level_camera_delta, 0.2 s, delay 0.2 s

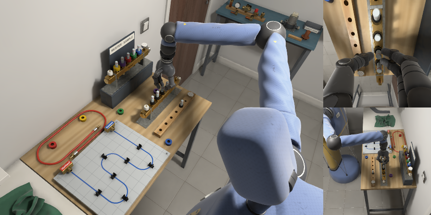R 99 951 1003, 1 100 0, -76 1 65, 18, tips 0 -20 177, 15 20 178, -15 20 178. Camera 1118, 7 75 66, 100 -9 0

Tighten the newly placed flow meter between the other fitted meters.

R501501503500411500499t500499500i500498500m500500500
